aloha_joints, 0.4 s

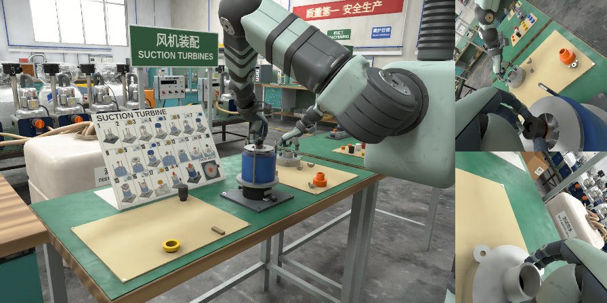R joints 94 39 49 47 19 -31 -84, 657 -367 43, 0 0 -100, 87 48 0, 49, tips 13 8 105, 20 70 105, 5 70 105, -8 33 55. L joints 128 17 41 99 9 -24 -70, 499 8 175, 0 2 -100, -25 97 2, 16, tips 14 -20 91, 14 -59 92, 6 -37 62, -9 -34 55. Torso joints 744. Base. Camera -164 769 416, 70 -67 -26, -69 -73 1
[2.237, 0.299, 0.707, 1.722, 0.157, -0.412, -1.226, 0.19, 0.014, -0.020, 0.091, 0.014, -0.059, 0.092, 0.006, -0.037, 0.062, -0.009, -0.034, 0.055, 1.638, 0.685, 0.847, 0.813, 0.325, -0.538, -1.464, 0.61, 0.013, 0.008, 0.105, 0.020, 0.070, 0.105, 0.005, 0.070, 0.105, -0.008, 0.033, 0.055, 0.744, 0.000, 0.000, 0.000]

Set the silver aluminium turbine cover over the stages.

[2.331, 0.176, 0.818, 1.939, 0.581, 0.103, -0.298, 0.19, 0.014, -0.019, 0.091, 0.014, -0.059, 0.092, 0.006, -0.037, 0.063, -0.009, -0.034, 0.054, 1.635, 0.683, 0.848, 0.807, 0.323, -0.540, -1.463, 0.62, 0.013, 0.008, 0.105, 0.020, 0.070, 0.105, 0.006, 0.071, 0.105, -0.008, 0.034, 0.055, 0.744, 0.000, 0.000, 0.000]
